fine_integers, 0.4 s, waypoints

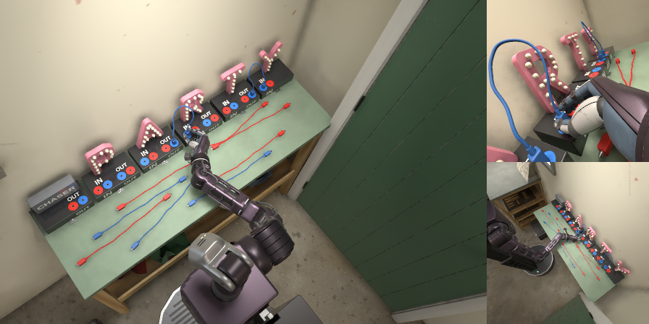R 585 -281 916, 93 9 -37, 13 -99 8, 15, tips 15 24 105, 21 50 108, 7 54 106, -9 36 47, -18 35 43. Base. Camera -16 138 2285, 26 -34 -90, -62 -78 11
58505,-28118,91575,-25812,-2363,-17642,1542,1457,2410,10477,2088,5021,10754,658,5403,10573,-851,3598,4698,-1823,3479,4314,0,0,0

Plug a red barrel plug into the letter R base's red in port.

53096,-28150,93279,-26493,-4539,-14863,2182,1257,2210,10477,1961,5626,10493,560,5694,10495,-851,3398,5198,-1840,3387,4835,1,2,-2
